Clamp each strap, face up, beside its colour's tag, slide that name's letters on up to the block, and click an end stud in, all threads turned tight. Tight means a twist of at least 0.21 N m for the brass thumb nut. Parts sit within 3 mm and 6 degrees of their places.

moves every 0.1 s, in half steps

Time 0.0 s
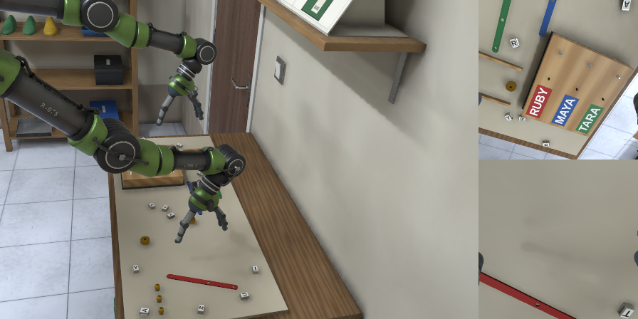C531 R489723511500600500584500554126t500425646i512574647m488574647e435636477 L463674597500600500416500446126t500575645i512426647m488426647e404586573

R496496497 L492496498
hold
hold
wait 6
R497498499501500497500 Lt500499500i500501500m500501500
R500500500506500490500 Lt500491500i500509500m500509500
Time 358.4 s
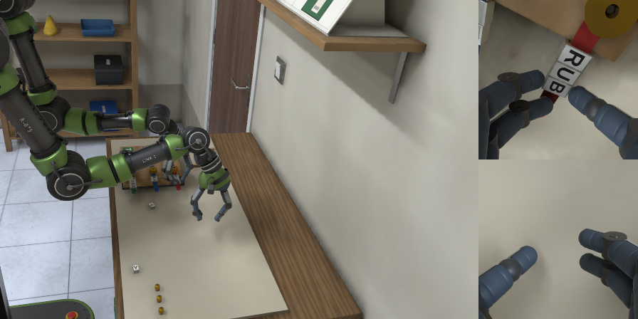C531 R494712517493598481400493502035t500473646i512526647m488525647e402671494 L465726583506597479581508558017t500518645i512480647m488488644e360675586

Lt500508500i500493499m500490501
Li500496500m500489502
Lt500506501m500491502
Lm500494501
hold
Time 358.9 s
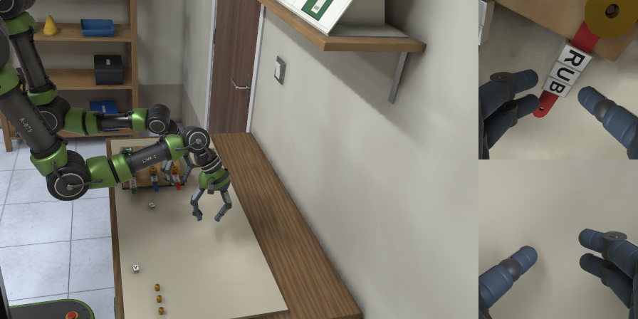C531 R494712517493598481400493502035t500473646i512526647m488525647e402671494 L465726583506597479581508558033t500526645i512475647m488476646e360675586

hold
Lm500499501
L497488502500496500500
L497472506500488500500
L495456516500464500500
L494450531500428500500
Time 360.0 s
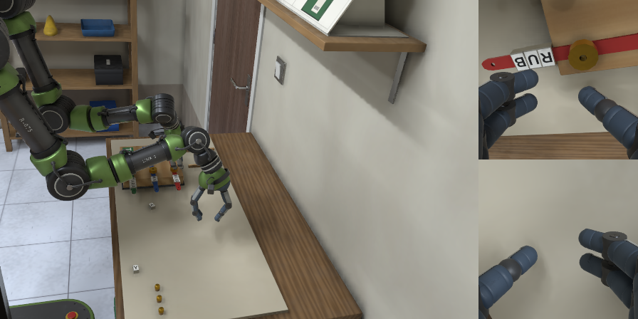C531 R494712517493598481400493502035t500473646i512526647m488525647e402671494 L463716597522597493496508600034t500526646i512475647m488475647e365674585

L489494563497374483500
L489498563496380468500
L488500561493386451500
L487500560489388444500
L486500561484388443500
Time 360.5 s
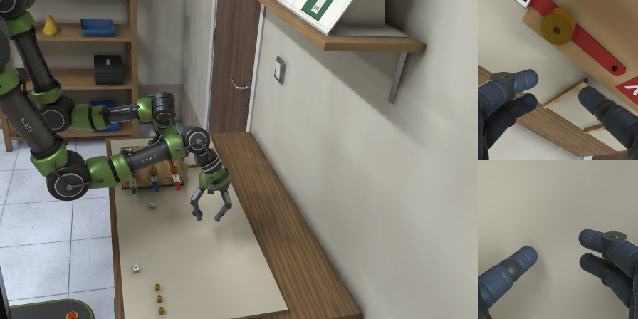C531 R494712517493598481400493502035t500473646i512526647m488525647e402671494 L462715610546587517426527561034t500526646i512475647m488475647e365674587

L488500561475386447500
L490500565468384454500
L494498567461384462500
L495498569455384472500
L495498569449386478500
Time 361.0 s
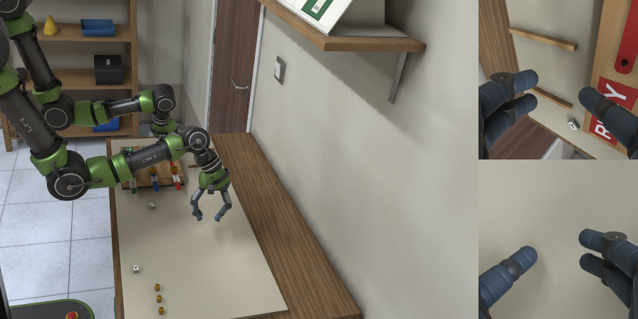C531 R494712517493598481400493502035t500473646i512526647m488525647e402671494 L461715625547580537420556479034t500526646i512475647m488475647e364674590

L493498570447386479500
L493496570447386484500
L493496570446384489500
L495496569446386498500
L497500568446386510500
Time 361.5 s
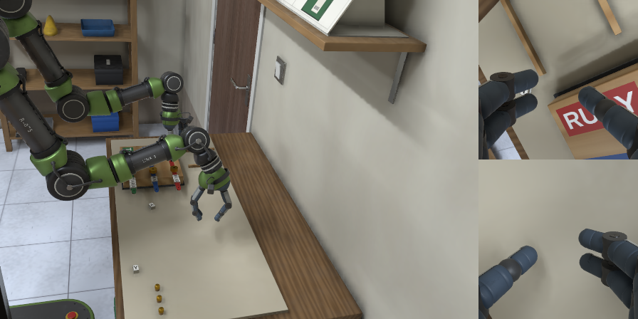C531 R494712517493598481400493502035t500473646i512526647m488525647e402671494 L460716640523592533475538411034t500526646i512475647m488475647e372671600

L498502563447394525500
L500504553451406539500
L499506548457414542500
L498510547465414540500
L495514549473404529500
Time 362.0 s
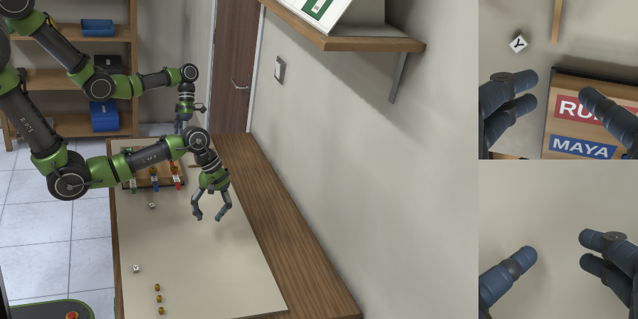C531 R494712517493598481400493502035t500473646i512526647m488525647e402671494 L459718651483598503536509407034t500526646i512475647m488475647e389658617

L492520552484390516500
L490526556494380506500
L490530556498378501500
L491528551502392499500
L494522538502414499500
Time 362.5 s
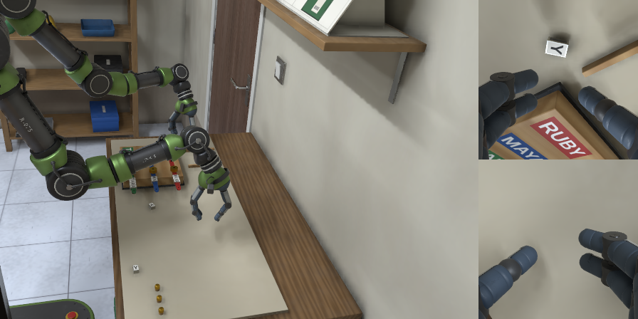C531 R493712517493598481400493502035t500473646i512526647m488525647e401671494 L458724662485597482593508463034t500526646i512475647m488475647e385658623

L495516524502444499500
L497506511502470499500
hold
L499498498502498499500
hold
hold
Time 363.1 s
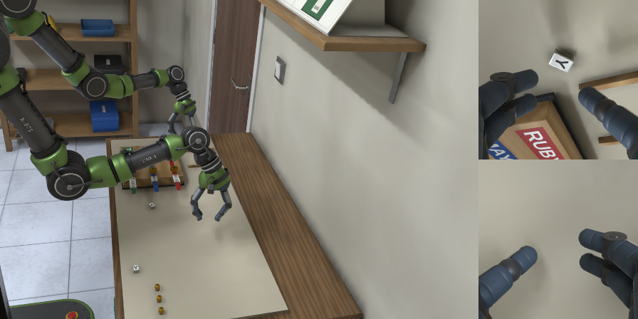C531 R494712517493598481400493502035t500473646i512526647m488525647e402671494 L458725665489597480598508481034t500526646i512475647m488475647e382660622

hold
hold
L498498497
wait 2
L498514497
L496530497
L496544497500502500500
L496548497
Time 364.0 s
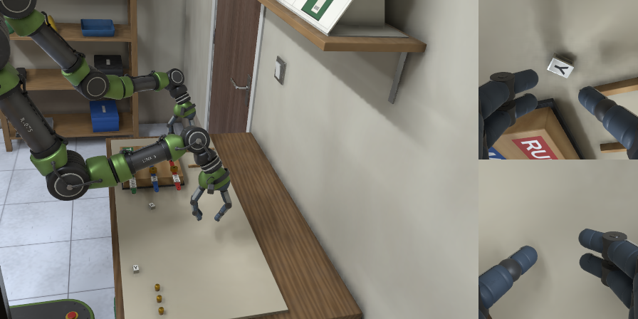C531 R494712517493598481400493502035t500473646i512526647m488525647e402671494 L458729664488597480598508481034t500526646i512475647m488475647e382659623

L496542497
L498532497
L498516497
L498506497
Lt500501500
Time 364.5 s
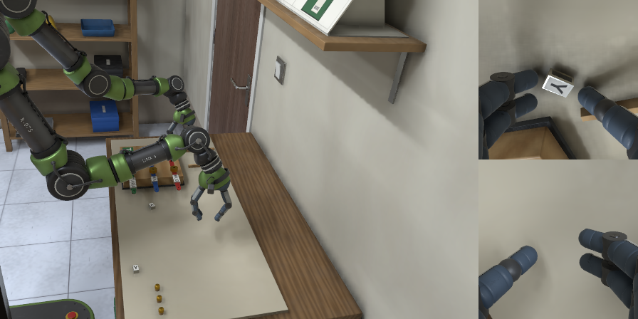C531 R494712517493598481400493502035t500473646i512526647m488525647e402671494 L458736664488597480598508480034t500526645i512475647m488475647e383658624

hold
hold
Lt500492501i500505500m500506500
Lt500490501
Lt500495500i500506500m500506500
Lt500494500i500506500m500506500
